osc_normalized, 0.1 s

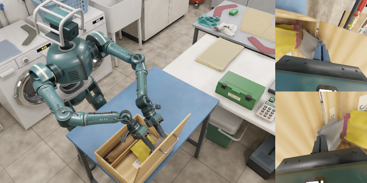R 728 -68 990, 74 8 -67, -67 2 -74, 2. L 727 29 987, 73 -8 -68, 68 0 73, 4. Base. Camera 1146 -585 2084, -48 50 -72, 75 66 -4

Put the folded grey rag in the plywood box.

[0.009, 0.001, -0.034, 0.000, 0.000, 0.000, 1.00, 0.010, 0.000, -0.038, -0.001, -0.008, 0.006, 1.00, 0.000, 0.000, 0.000]
